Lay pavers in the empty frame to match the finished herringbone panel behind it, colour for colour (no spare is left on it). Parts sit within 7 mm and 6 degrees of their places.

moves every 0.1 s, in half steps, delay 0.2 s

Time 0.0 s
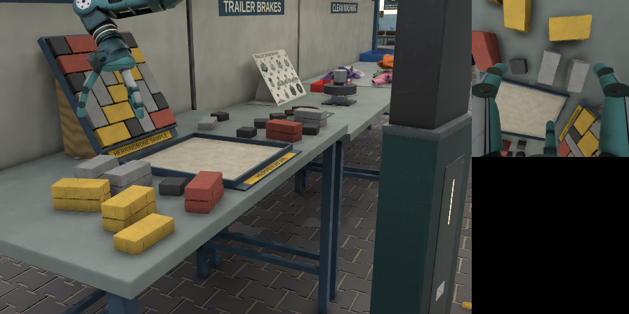C516 R430545522500600500426500568148t500416653i573542653m427542653e480469526

hold
R500500502
R497504510500498502500
R493510522500494506500
R491518539501492512500e503516520
R486524555501488516500e508518526
R484532569501484520500e514534533
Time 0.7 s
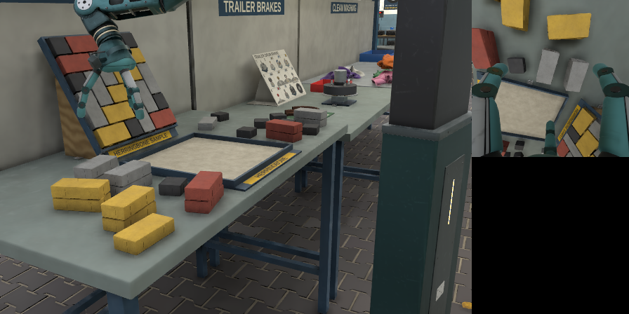C516 R429546525497600500425498566148t500416653i573542653m427542653e481472528

R487536583503480522500e521550539
R490536597506476524500e529552542
R499540606508472526500e533560546
R510540616510468525500e541568547
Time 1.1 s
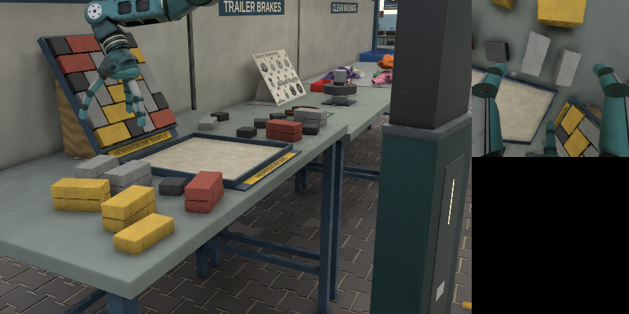C516 R425553540483599500418486556148t500416653i573542653m427542653e484481535

R524540621514466523500
R542542624515464519500
R558540622517462517500
R576538619519460511500
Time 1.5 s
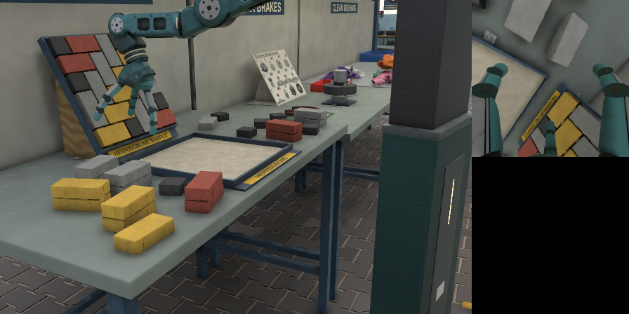C516 R428561564466594502412468535148t500416653i573542653m427542653e494495545

R596536614518458507500
R613532605518458501500
R628530592520458495500
R639528579519460489500
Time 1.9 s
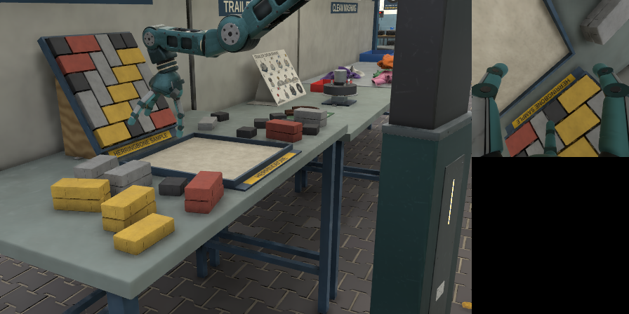C516 R445569588459591502409459504148t500416653i573542653m427542653e510510552

R649524564517464483500
R654518550513468479500
R653514536511470477500
R650510524506474476500
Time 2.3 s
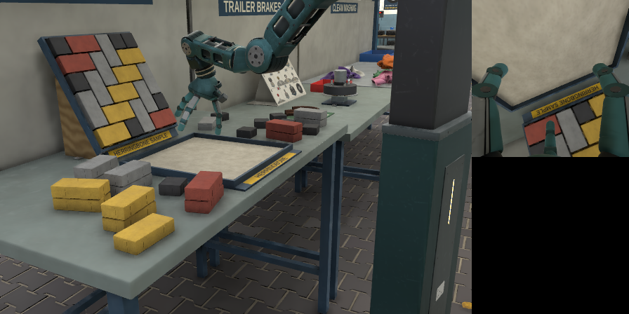C516 R474574604466594503409468475148t500416653i573542653m427542653e526522552

R643504513504478474500
R633500503502480474500
R618498494500484476500
R600496491499488478500
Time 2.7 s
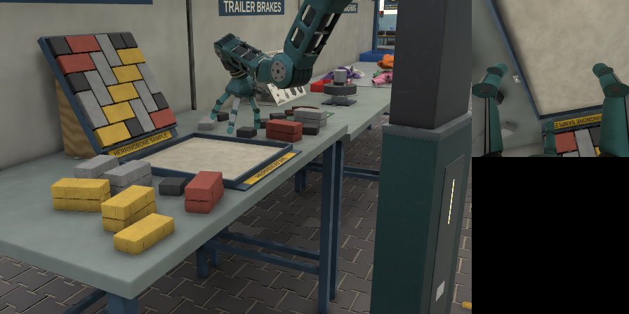C516 R505575608482598502411485458148t500416653i573542653m427542653e540530547

R581494489499490480500
R561494490499492484500
R544496491499496490500
R524498496500498494500
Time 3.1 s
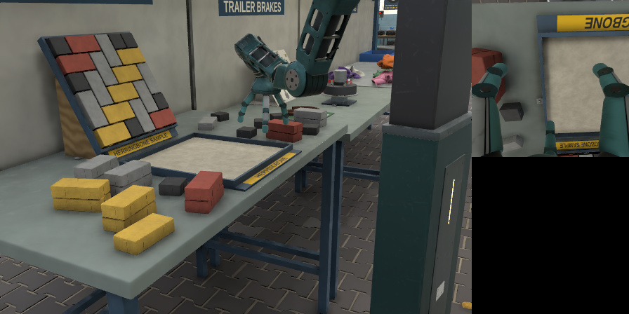C516 R525575606497600500414497450148t500416653i573542653m427542653e546534543

hold
hold
hold
hold
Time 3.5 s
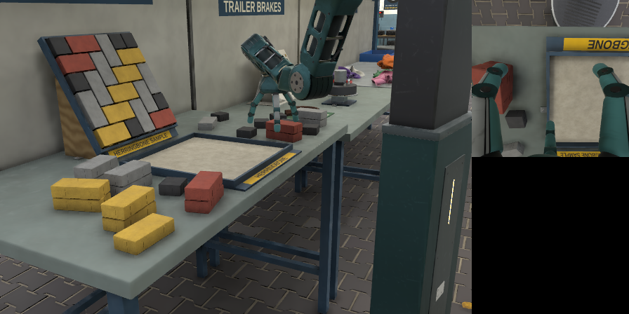C516 R530574605500600500414500448148t500416653i573542653m427542653e547534542

hold
B504500494
B513500481
R500500502 B526499464
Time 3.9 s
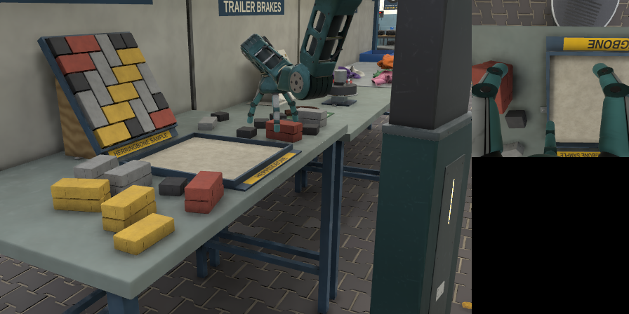C516 R530574606500600500414500449148t500416653i573542653m427542653e547534542

B537498448
R497504508 B545497436
B550497430
B551497429
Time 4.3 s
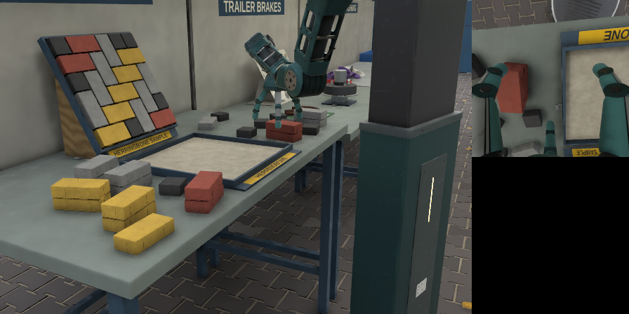C516 R535574621500600500408500461148t500416653i573542653m427542653e544534556

B549497432
B543497439
B534498452
B523499469
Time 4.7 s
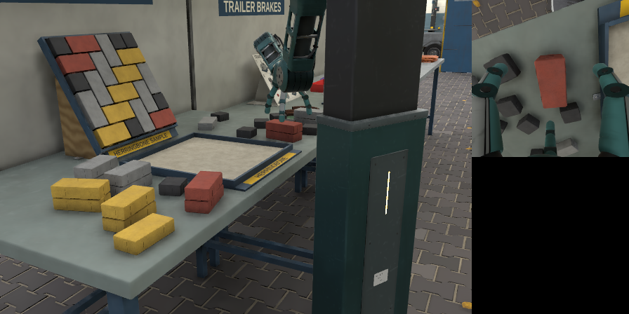C516 R546574642500600500402500479148t500416653i573542653m427542653e541534576

B511499487
R500496494 B511500503
B522500516
B538501527
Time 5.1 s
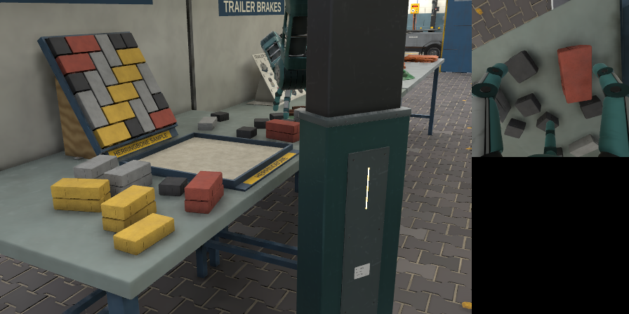C516 R549574649500600500401500485148t500416653i573542653m427542653e541534583

R493506511 B548501533
B550501535
B543501529
B527500520
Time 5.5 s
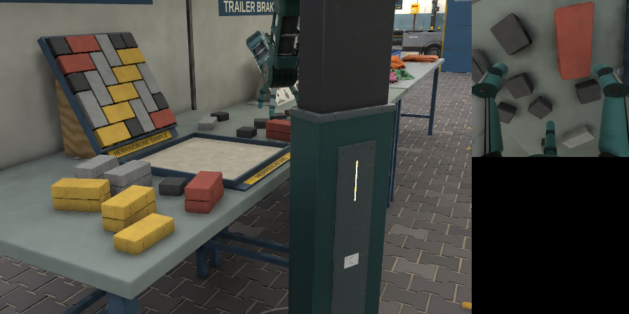C516 R531574664500600500403500477148t500416653i573542653m427542653e529534597

hold
hold
R509494489
hold
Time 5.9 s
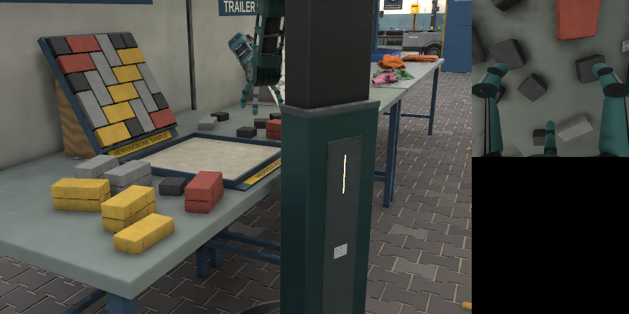C516 R523574669501600500404501473148t500416653i573542653m427542653e523534603

hold
hold
hold
hold
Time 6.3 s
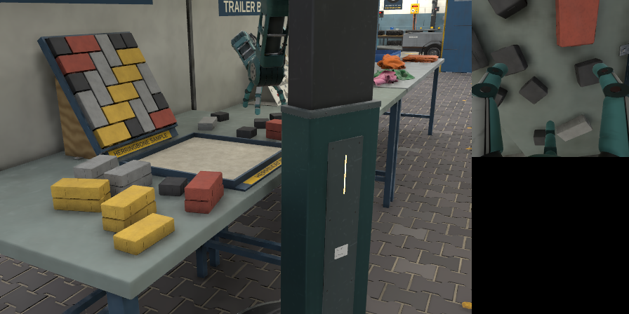C516 R524574669500600500404500473148t500416653i573542653m427542653e524534602

hold
hold
R505498514500496500500t500502500i499499500m501499500
R510494525500492500500t500507500i494497500m506497500
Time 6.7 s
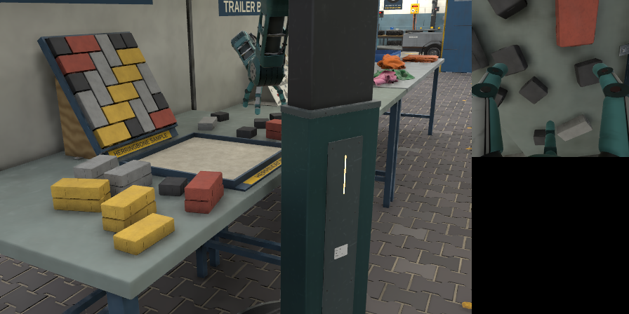C516 R524574668500600500404500473148t500416653i573542653m427542653e524534603

R514490529500490500500t500512500i490494500m510494500
R518490529500490500500t500511500i490494500m510494500
R522496537500488500500t500509500i491495500m509495500
R525504544500486500500t500505500i491495500m509495500
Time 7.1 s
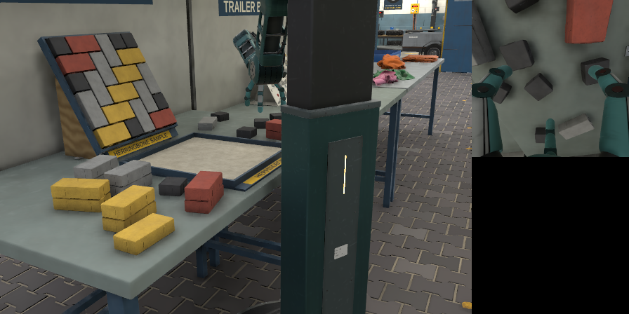C516 R527572674500600500405500468130t500427653i563537653m437537653e524533606

R525510550500484500500t500504500i491495500m509495500
R523512551500484500500t500505500i491495500m509495500
R525512548502484500500t500507500i491495500m509495500
R527512546502484500500t500508500i496498500m504498500
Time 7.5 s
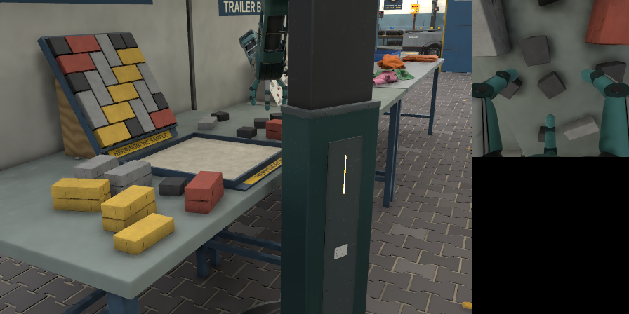C516 R532574683500600499409500457109t500434653i553531653m447531653e526530613

R525512548502482500500t500508500i496498500m504498500
R525512548500484500500t500508500i497498500m503498500
R525514548500484500500t500499500i496497500m504498500
R525516548502484500500t500508500i483490498m517490498
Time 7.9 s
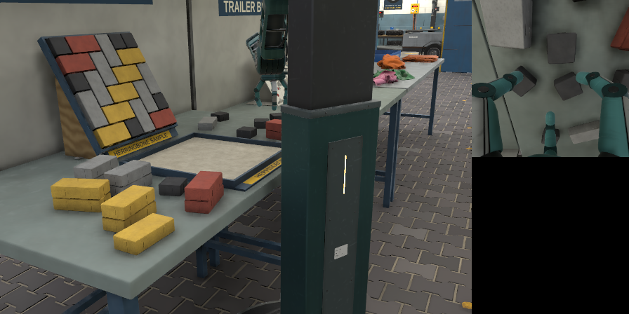C516 R537577693500600499415500447094t500443653i548527653m452527653e528526619

R523516549502484500500t500501500i499499500m501499500
R523516545502484500500t500503500
R518516535502488500500t500501499i507504500m493504500
R514518523500492500500t500501500i504502500
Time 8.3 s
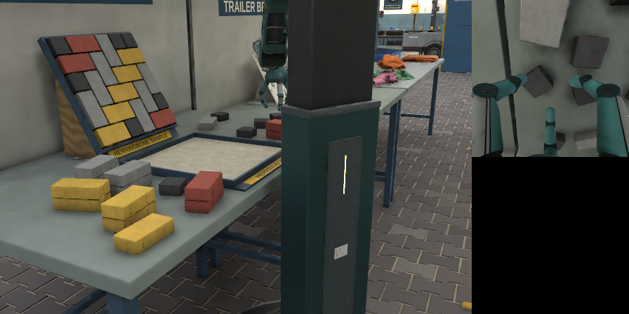C516 R542580703500600499422500438083t500447653i542524653m458524653e530521626

R509520517500494500500
R507518516
R505512510502498500500
hold
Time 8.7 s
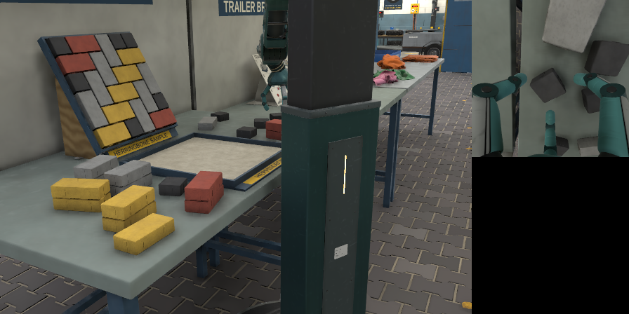C516 R544584707500600499425500434088t500448653i545526653m455526652e532517631

hold
hold
R494522496500498500500t500502500i498499500m503499501
R488542495t500508500i493496500m507496501
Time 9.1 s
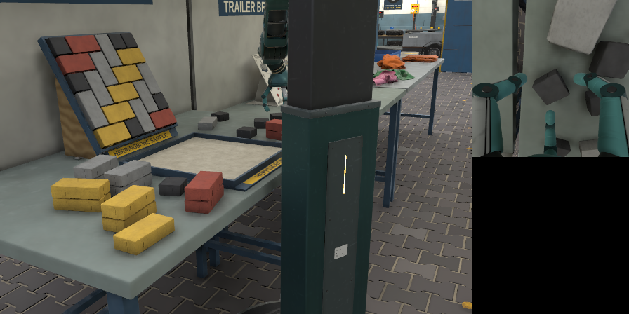C516 R545584708500600500425500434088t500448653i545526653m455526652e532517631

R488536495t500512500i490494500m510494500
Rt500512500i490494500m510494500
Rt500513500i489494500m511494500
Rt500501500i489494500m500500499
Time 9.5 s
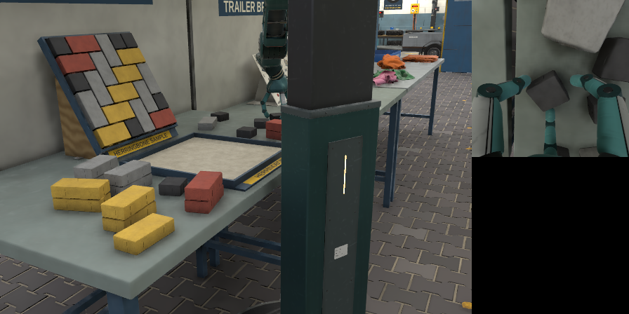C516 R543590707500600500426500433068t500458653i537521653m463521653e531517631

Rt500500499i489494500m500500499
Rt500512496i490494496m515491495
Rt500524492i480489490m529483489
Rt500532488i472484483m538478482
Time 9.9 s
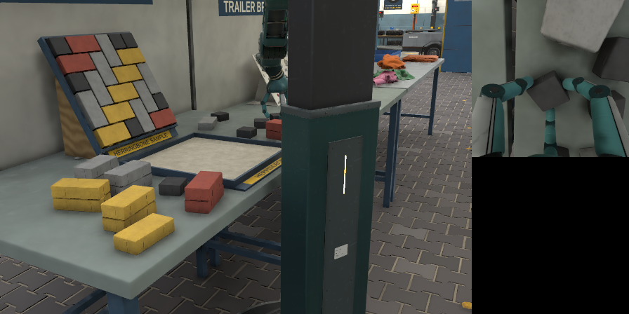C516 R543590707500600500426500433060t500459653i527516653m463521652e531517631

hold
R500498500t500530489i474485486m536479483
R500492500i475486486m536479483
R500484502
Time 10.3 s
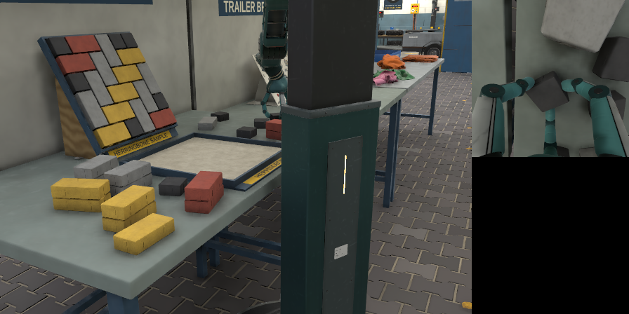C516 R543590707500600500426500433056t500461652i525515651m465520652e531517631

R500480502
R498478498
R489464489500496500500
R476450477500492500500
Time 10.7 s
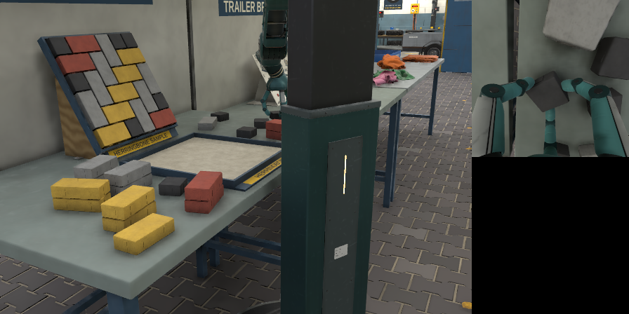C516 R543587707500600500426500433056t500461652i525515651m465520652e531518630

R457452457500486500500
R440464438500480500500m536478483
R427482427500478500500m536478483
R423492427500476500500i475486487m535478483
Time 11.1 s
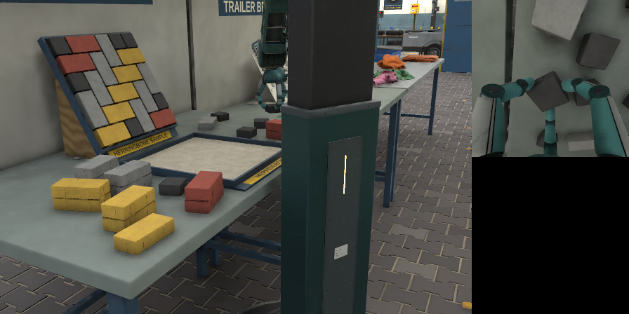C516 R535578699500600500432500426056t500461652i525515651m465520652e528525620

R421498425498476500500i475486487m535478483
R423498425498476500500i475486487m535478483
R423500425498476500500i475486487m535477483
R425500425500476502500i475487487m535477483
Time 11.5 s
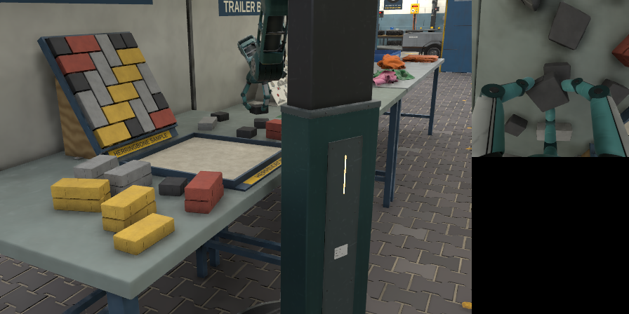C516 R519577684501600500446500416056t500461652i525515651m465520652e524533606

R423500425500474502500i475487487m535477483
R423500425498476500500i475487487m535477483
R423498425498476500500i475487487m535477483
R425496425500476502500i475487487m535477483
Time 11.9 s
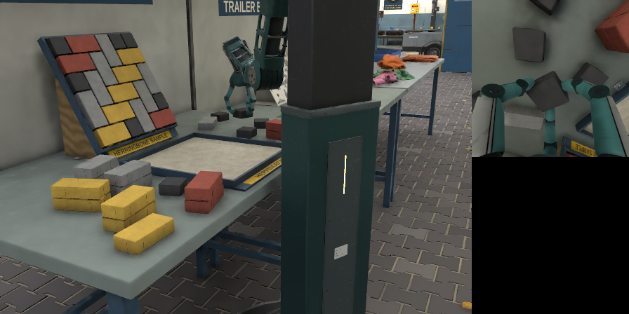C516 R503578669501600500461500408056t500461652i525515651m465520652e522537594

R425494425500476502500i475487487m535477483
R423492425498476500500i475487487m535477483
R423490425498476500500i475487487m535477483
R423490425498476500500i475487487m535476483
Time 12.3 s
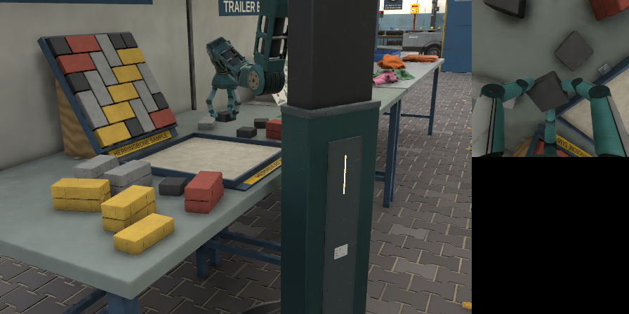C516 R487577653501600500478501403056t500461652i525515651m465520652e522539586

R425494427498476502500i475487487m535476482
R427498429500476502500i475487487m535476482
R442510444500482502500i475487487m535476482
R459518461498488500500i475487487m535476482
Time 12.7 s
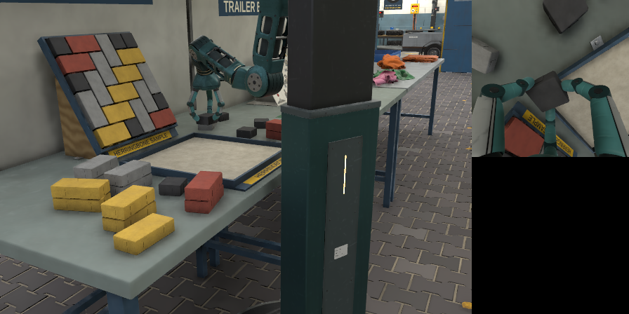C516 R472576638500600500495500400056t500461652i525515651m465520652e520539581

R481516481498494500500i475487487m535476482
Ri475487487m535476482
Ri475487488m535476482
Ri476488488m535476482
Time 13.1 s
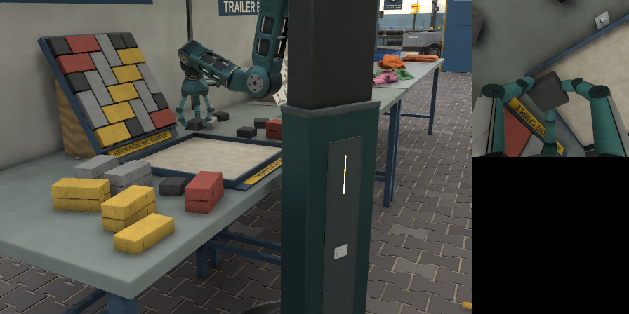C516 R466579632501600500501500400056t500461652i525515651m465520652e520539580

R502500500500500502500i476488488m535476482
R502516500500498504500i476488488m535475482
R504534500502498504500i476488488m535475482
R504540500i476488488m535475482
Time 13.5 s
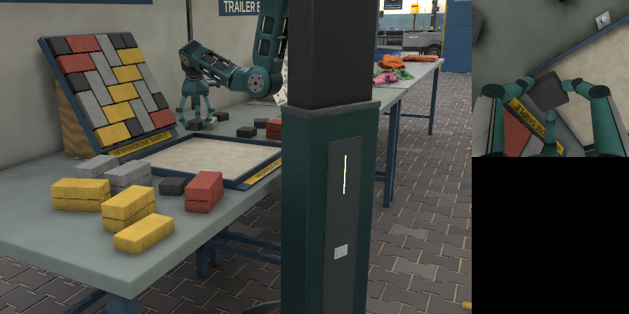C516 R467580633499600500501500400056t500461652i525515651m465520652e521539580

R502532500i476488488m535475482
R498522504i476488488m535475481
R497514508i476488488m535475481
Ri476488488m535475481
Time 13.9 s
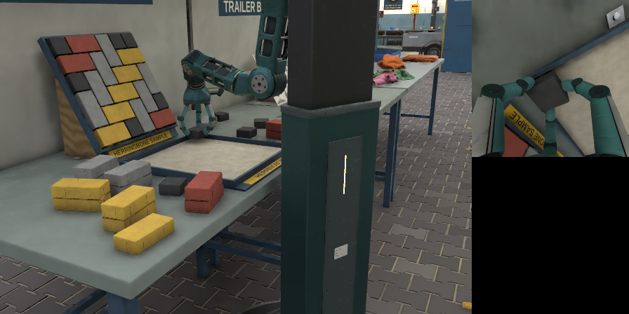C516 R467587633499600501502501400056t500461652i525515651m465520652e523539579

Ri476488488m534475482
R500498502i476488489m534475482
Ri477488489m535475482
R500500502t500523492i482491492m527481488
R500502502t500508498i494497498m510493498
Rt500499500i501500500m500500501
R500502502t500499500m499500500
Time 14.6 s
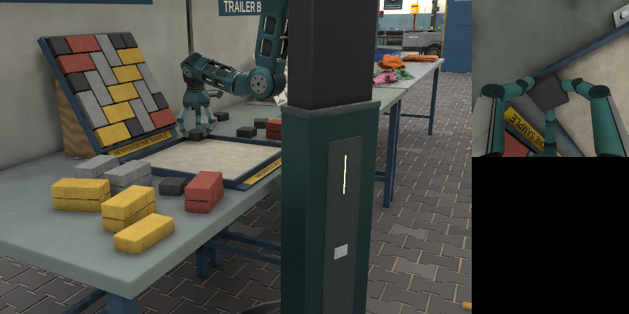C516 R467588634498600501502501400056t500461652i526515651m465520652e522539579

Rt500498500i501501500m499501500
R500498502t500498500i501501500m499501499
R500492502t500494500i506504500m497502499
R500480500t500488500i516509500m491505499
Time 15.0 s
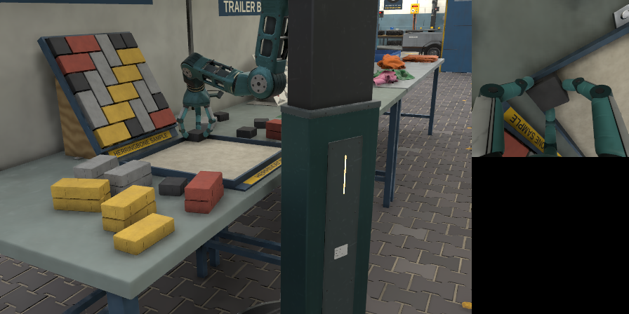C516 R467588634498600501502501400062t500459652i528516651m462522653e522539579

R504468502i516509501m489507500
R517464515500504500500t500494500m493504500
R536468532500510500500m499500500
R557478550498516500500m503498500
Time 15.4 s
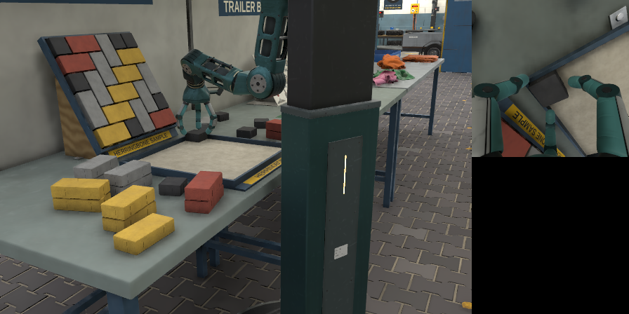C516 R467583634498600501501501400086t500448652i542524652m453527652e522539580

R572490563498522500500i501501500
R579498569500524498500
R581502571500524498500
R579502571500522498500
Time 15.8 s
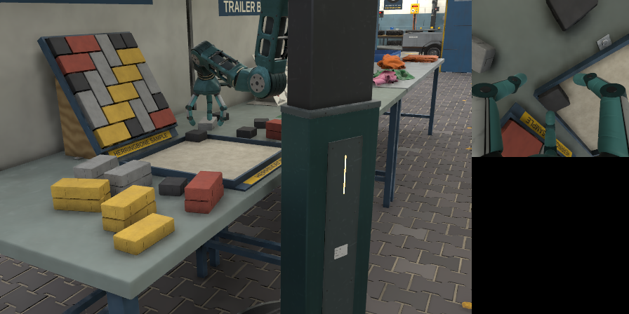C516 R479579645498600500489500401088t500448652i545526652m454526652e523539582

R581502571500522498500
R581500571502524498500
R581502571500524498500
R579502569500524498500
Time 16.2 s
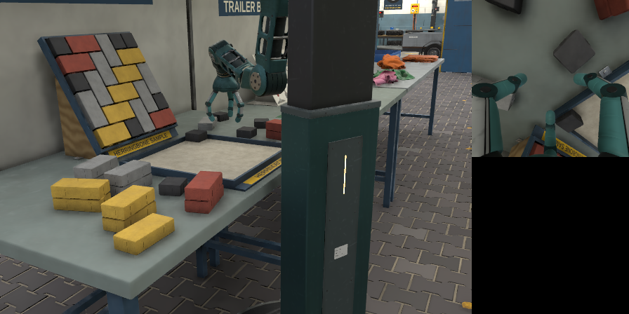C516 R496580660499600500473500404088t500448652i545526652m455526652e524538588

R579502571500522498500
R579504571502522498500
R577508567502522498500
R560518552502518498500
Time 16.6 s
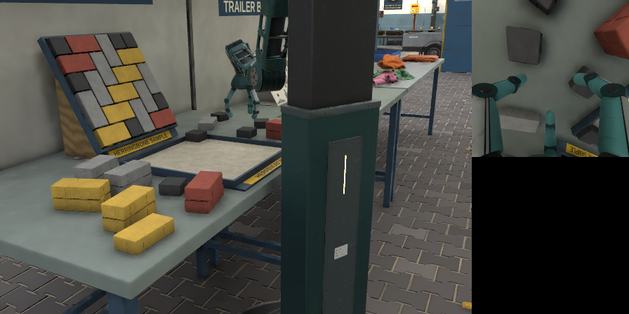C516 R512580674499600499457499410088t500448652i545526652m455526652e525536598

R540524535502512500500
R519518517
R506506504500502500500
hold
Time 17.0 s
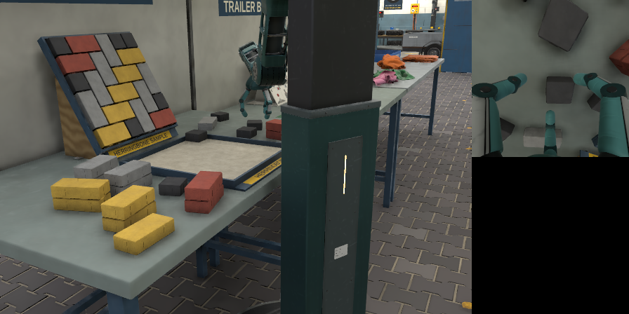C516 R523584684499600500447499415088t500448652i545526652m455526652e526534604

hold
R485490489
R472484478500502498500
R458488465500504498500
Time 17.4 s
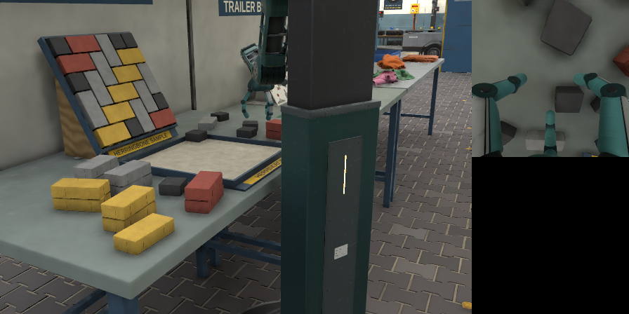C516 R524584684500600500447500415088t500448652i545526652m455526652e526534604

R451498459500504500500
R457508463
R470514474500502500500
R485512489
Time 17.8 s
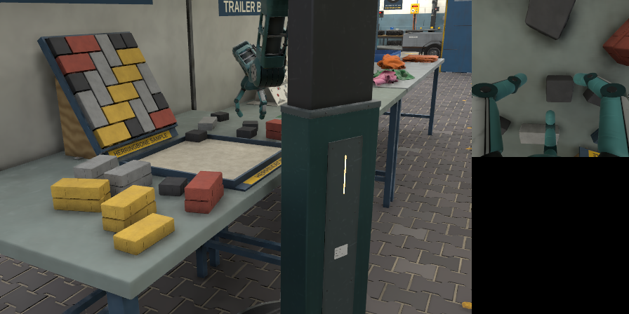C516 R515582677500600500445500416088t500448652i545526652m455526652e524536599

hold
hold
hold
R500522498t500503500i498499500m502499500
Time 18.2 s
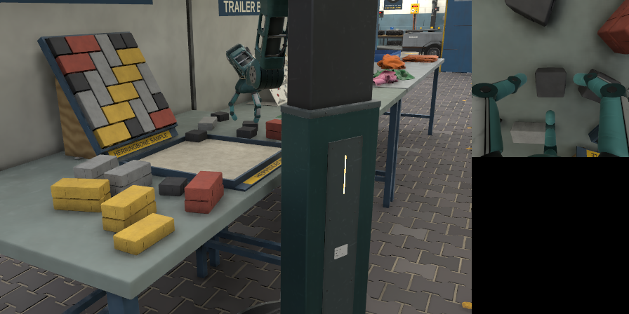C516 R512584675500600500445500417088t500448652i545526652m455526652e523536598

R498540498t500508500i493496500m507496500
R500534498t500512500i490494500m510494500
R500512500t500512500i490494500m510494500
Rt500512500i490494500m510494500
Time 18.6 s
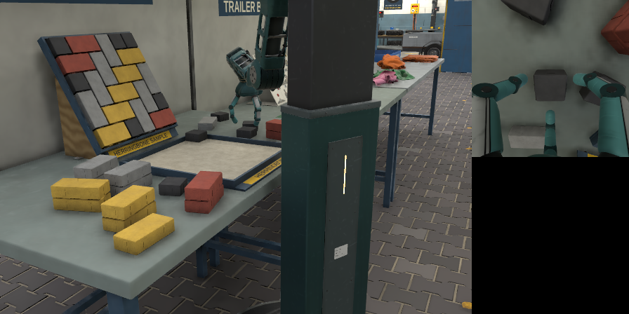C516 R512589674500600500445500417079t500453652i542524652m458524652e524536597

Rt500499500i501500500m510494500
Rm510494500
Rt500507498i491495498m505497498
Rt500520495i477487493m515491493
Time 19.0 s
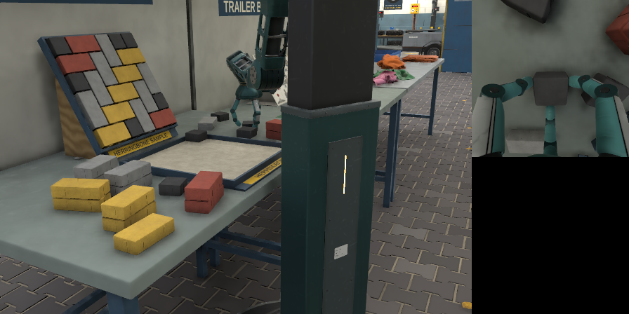C516 R512590674500600500445500417063t500458653i537521653m470517653e524536597

Rt500529490i466480485m526485485
Rt500530489i464480483m528484484
R500498500
R500492500m526485486
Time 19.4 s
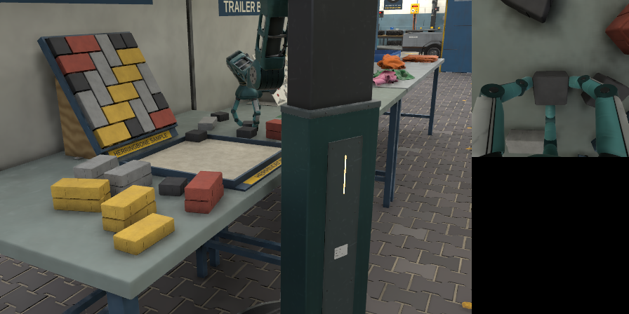C516 R512590674500600500445500417057t500461652i535520652m474515651e524536597

R500484500
R500480502
R498478500500498500500
R487464489500492500500
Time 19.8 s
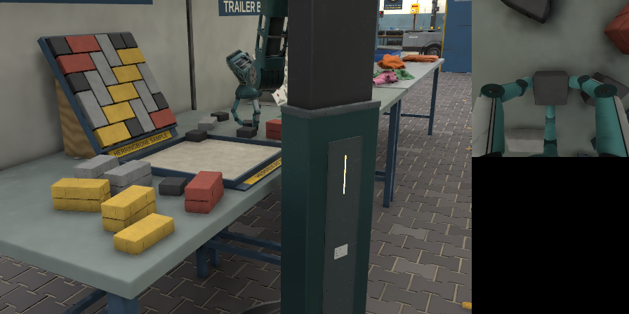C516 R512588674500600500445500417056t500461652i535520652m474515650e524536597

R474450474500486500500
R457452455500476500500
R442466442500466500500
R435482432500460500500
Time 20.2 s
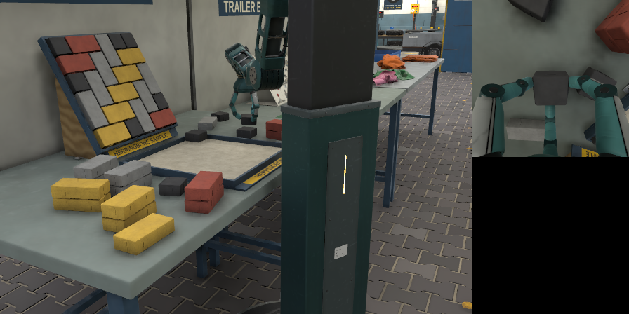C516 R509581671500600500450501413056t500461652i535520652m474515650e523537594

R433492430498460500500
R433498430498460500500m525486487
R433496432500460502500
R433492432500460502500
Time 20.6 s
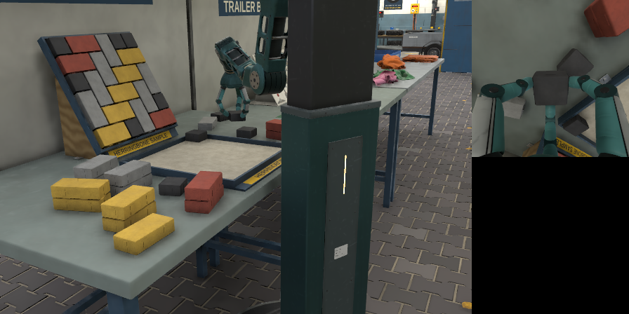C516 R495577657501600500476500403056t500461652i535520652m474515650e524539585

R433488432498460500500
R433490432498460500500
R431494432498460500500
R431496432500462502500
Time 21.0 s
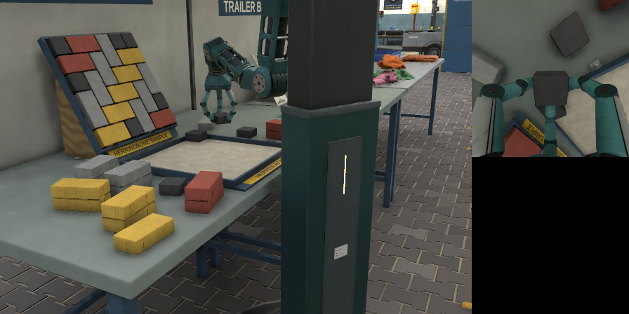C516 R482576643501600500505500400056t500461652i535520652m474515650e525540579

R433498432500462502500
R433500430498460502500
R436502434498462500500
R448510447498470500500
